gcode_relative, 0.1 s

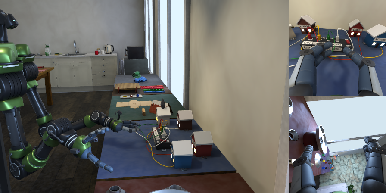R 456 -595 222, 70 -70 12, -8 8 99, 126, tips 0 -75 146, 12 74 147, -12 74 147. L 685 -105 104, 96 -18 -21, -18 -98 -3, 28, tips 0 23 146, 12 -22 147, -12 -22 147. Camera 369 -1472 622, 25 94 -23, 96 -26 -2

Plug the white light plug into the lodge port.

M2
